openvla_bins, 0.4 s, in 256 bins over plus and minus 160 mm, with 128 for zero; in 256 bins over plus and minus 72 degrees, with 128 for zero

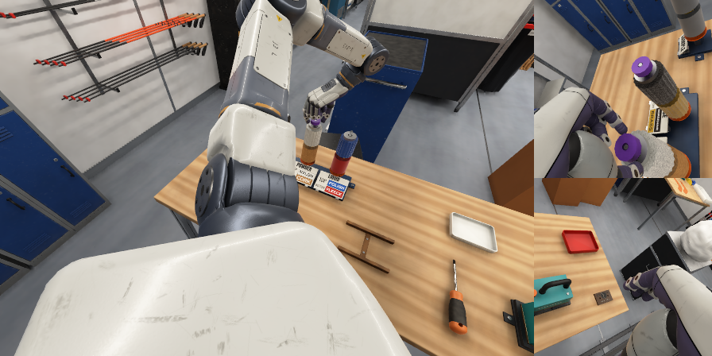R 576 202 82, 0 65 76, 98 -15 13, 96, tips 15 -12 123, 21 106 124, 4 106 125, -13 107 122, -28 104 102. L 162 -194 707, 0 65 76, 100 -7 6, 22, tips 15 -21 124, 15 -72 125, 6 -44 72, -10 -41 63, -22 -40 57. Base. Head 79 49. Camera 649, 0 -65 -76

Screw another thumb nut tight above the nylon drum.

128 128 128 128 128 128 255 128 128 128 128 128 128 128 128 128 128 128 128 128 128 128 128 128 128 128 76 68 58 128 128 128 128 128 128 128 128 128 128 128 128 128 128 129 128 128 128 128 128
